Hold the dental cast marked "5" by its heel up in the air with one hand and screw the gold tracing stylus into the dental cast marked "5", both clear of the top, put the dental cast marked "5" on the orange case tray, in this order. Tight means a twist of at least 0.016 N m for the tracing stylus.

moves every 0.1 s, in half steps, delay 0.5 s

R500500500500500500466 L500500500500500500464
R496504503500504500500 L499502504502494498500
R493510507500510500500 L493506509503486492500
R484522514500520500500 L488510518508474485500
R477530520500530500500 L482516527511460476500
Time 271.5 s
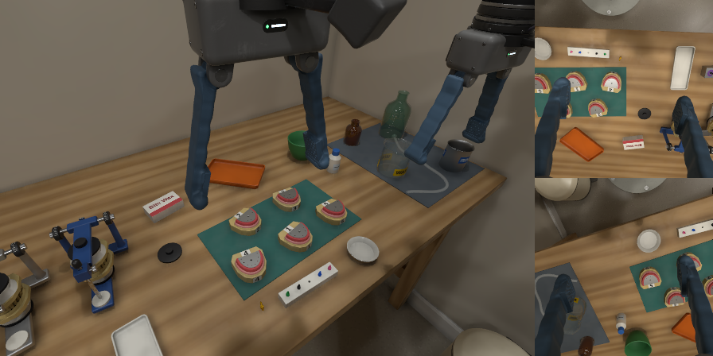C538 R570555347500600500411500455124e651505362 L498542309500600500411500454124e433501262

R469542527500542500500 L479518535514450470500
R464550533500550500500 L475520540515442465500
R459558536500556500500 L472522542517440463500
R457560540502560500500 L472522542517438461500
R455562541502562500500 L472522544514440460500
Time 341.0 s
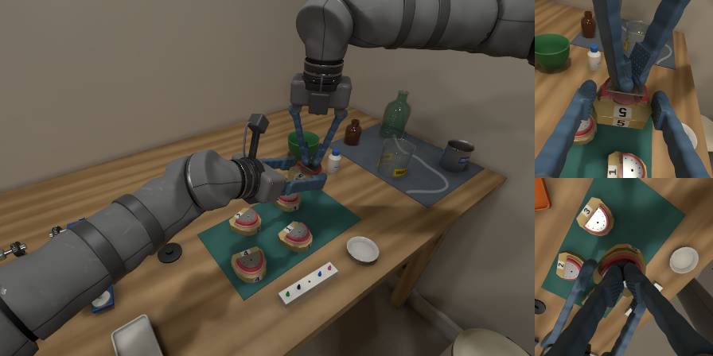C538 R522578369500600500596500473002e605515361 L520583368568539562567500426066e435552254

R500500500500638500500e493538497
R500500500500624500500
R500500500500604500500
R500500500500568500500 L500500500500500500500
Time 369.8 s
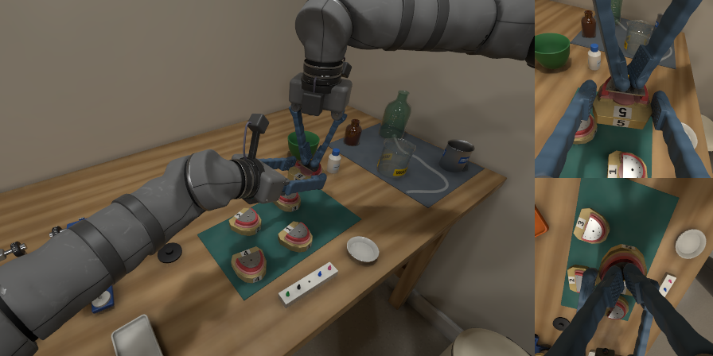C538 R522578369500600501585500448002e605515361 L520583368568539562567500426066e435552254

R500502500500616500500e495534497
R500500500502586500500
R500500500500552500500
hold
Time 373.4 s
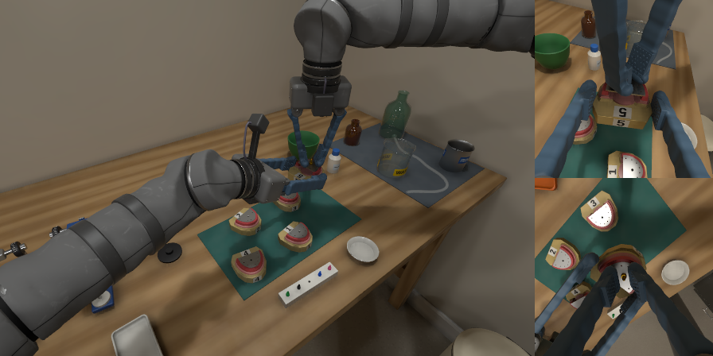C538 R522578369501600500600499506012e604512361 L520583368568539562567500426066e435552254

hold
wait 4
R500500500500512500500
R500500500500534500500
R500500500500562502500
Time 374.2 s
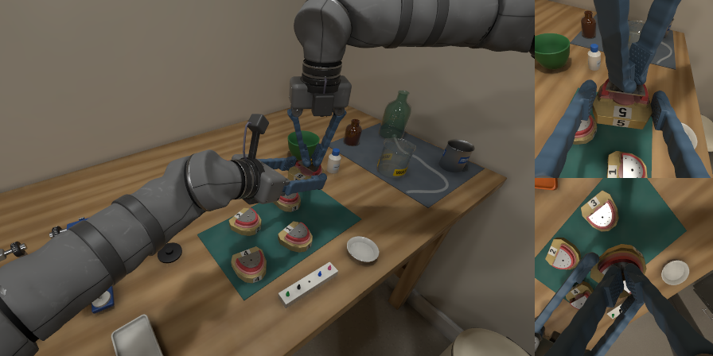C538 R522578369501600500600499506002e604512361 L520583368568539562567500426066e435552254

R500500500500590502500
R500500500500600500500
R500500500500596500500
R500500500500584500500
R500500500500574500500
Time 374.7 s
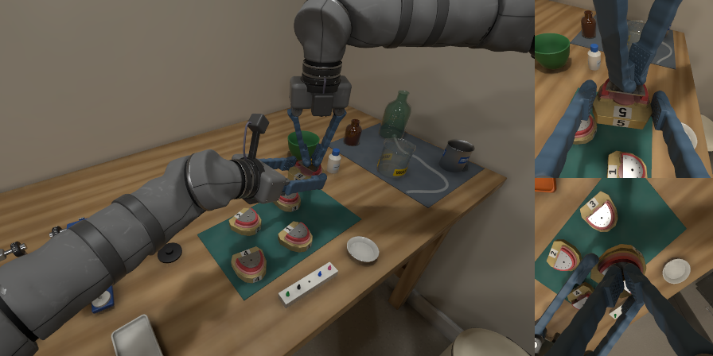C538 R522578369501600500600499500002e604512361 L520583368568539562567500426066e435552254

R500500500500568500500
R500500500500564500500
R500500500502564500500
R500500500502562500500
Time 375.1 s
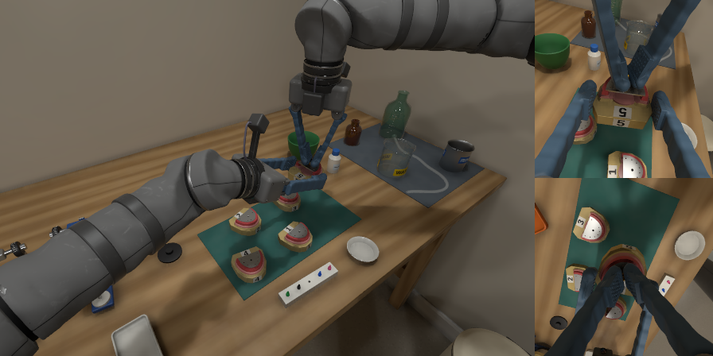C538 R522578369501600500588500453002e605515361 L520583368568539562567500426066e435552254

R500502500500562500500
R500502500500562500500
R500502500500562500500
R500500500500562500500
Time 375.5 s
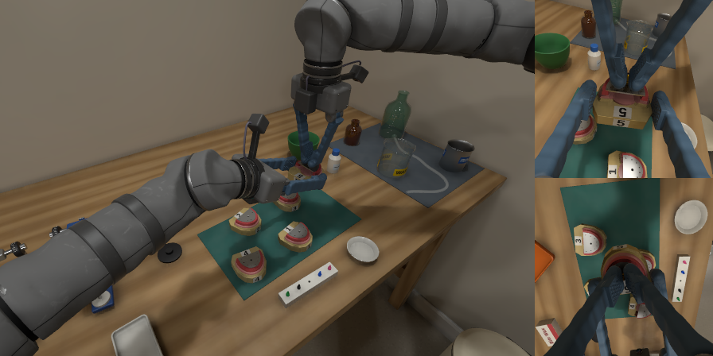C538 R522578369501600500563500423002e605517361 L520583368568539562567500426066e435552254

R500500500500562500500
R500500500500562500500e498524498
R500502500500564500500e498524498
R500502500500564500500
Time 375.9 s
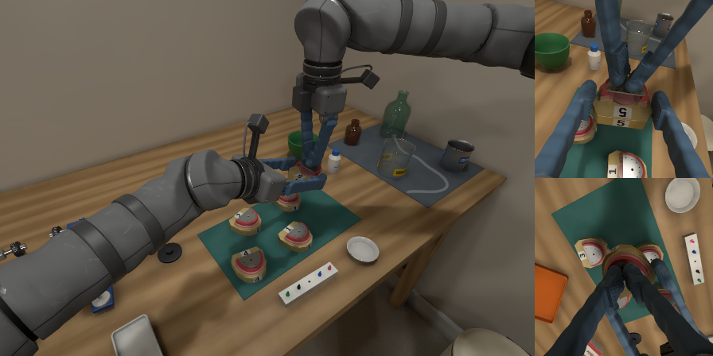C538 R522578369501600500538500407002e604519361 L520583368568539562567500426066e435552254

R500502500500552500500
R500502500500534500500
hold
hold
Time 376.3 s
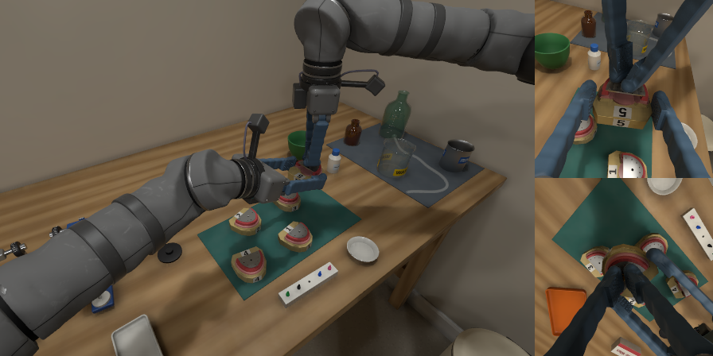C538 R522578369501600500500500400002e604521361 L520583368568539562567500426066e435552254

hold
hold
R500500500502500500514
hold
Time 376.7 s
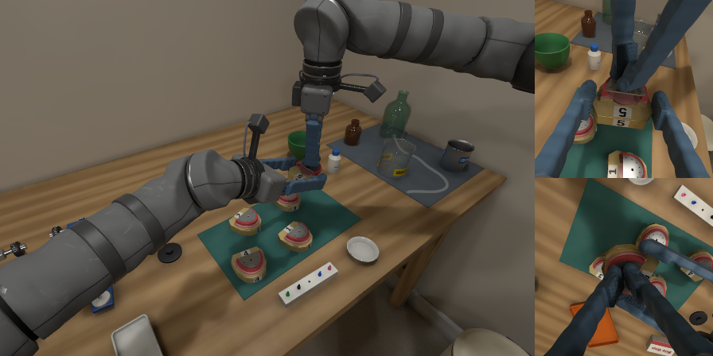C538 R522578369501600500471500404002e604524361 L520583368568539562567500426066e435552254

hold
hold
hold
hold
hold
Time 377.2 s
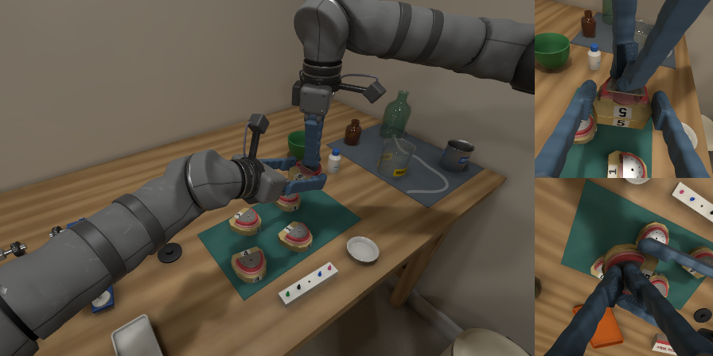C538 R522578369501600500468500405002e604524361 L520583368568539562567500426066e435552254

hold
R500498500
R500484500
R500470500
R500458500
R500458500
R500470500
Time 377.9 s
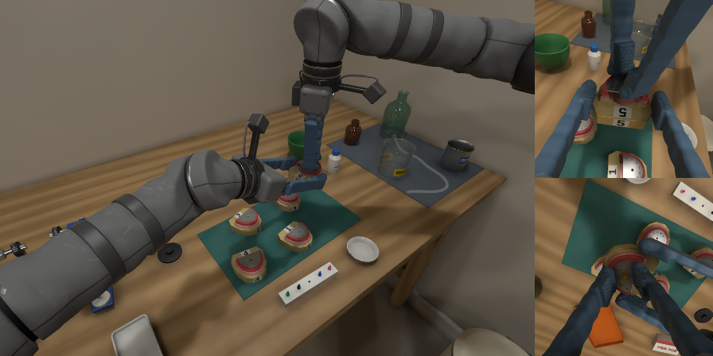C538 R522578369501600501468501405020e604524361 L520583368568539562567500426066e435552254

hold
hold
hold
hold
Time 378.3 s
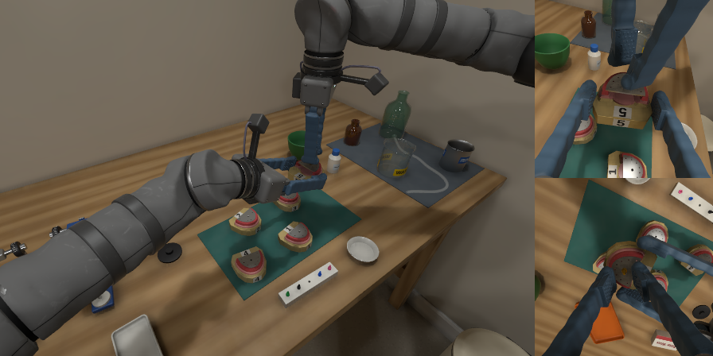C538 R522574369501600501468501405020e603522361 L520583368568539562567500426066e435552254

R500482500
R504466499 L498500502
R525452494 L486504514500494500500
R555450490 L470508531500490500500
R587458485 L445516554500480500500
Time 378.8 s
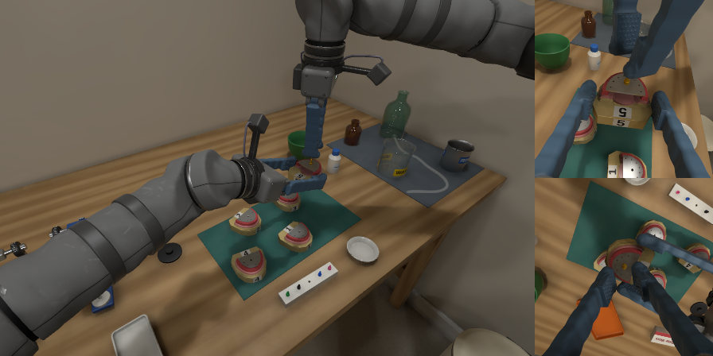C538 R522571369501600501468501405020e603519361 L520583368568539562567500426066e435552254

R609466482498500500500 L426524575500474500500
R620474481 L408530592500468500500
R626478480 L401532599500464500500
R630482477 L396532604502462500500
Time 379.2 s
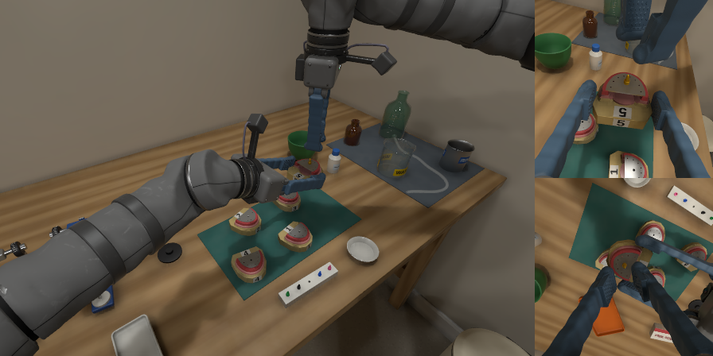C538 R524566369501600501468501405020e604517361 L519583369567539563568500427066e435552254

R628482476 L394532604502462502500
R622482478 L394532604502462502500
R612484480 L394534604500462502500
R591488485 L392534604500462500500
